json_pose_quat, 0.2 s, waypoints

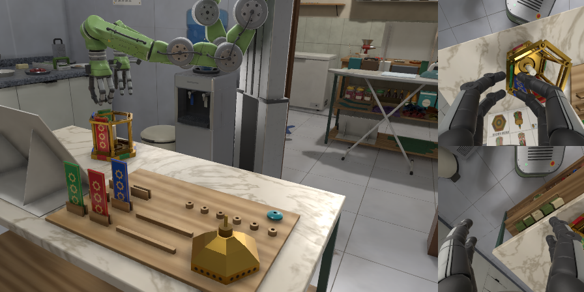R 451 -285 1000, 0 0 -100, 0 100 0, 126, tips 18 -74 147, 18 74 147, -18 74 147, -18 -74 147. L 574 -16 1017, -3 0 -100, -32 95 1, 18, tips 18 17 147, 18 -17 147, -18 -17 147, -18 17 146. Base. Camera 716 1288 1315, -41 -84 -35, -90 43 3
{"right": {"position": [0.451, -0.285, 1.000], "rotation": [0.001, 0.000, -1.000, -0.001], "gripper": 0.126, "thumb": [0.018, -0.074, 0.147], "index": [0.018, 0.074, 0.147], "middle": [-0.018, 0.074, 0.147], "ring": [-0.018, -0.074, 0.147]}, "left": {"position": [0.574, -0.016, 1.017], "rotation": [0.013, 0.161, -0.987, -0.003], "gripper": 0.018, "thumb": [0.018, 0.017, 0.147], "index": [0.018, -0.017, 0.147], "middle": [-0.018, -0.017, 0.147], "ring": [-0.018, 0.017, 0.146]}, "base": [0.000, 0.000, 0.000]}

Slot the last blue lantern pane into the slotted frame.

{"right": {"position": [0.453, -0.287, 0.999]}, "left": {"position": [0.575, -0.018, 1.016], "rotation": [0.013, 0.161, -0.987, -0.004], "middle": [-0.018, -0.016, 0.146]}, "base": [-0.005, 0.009, 0.000]}
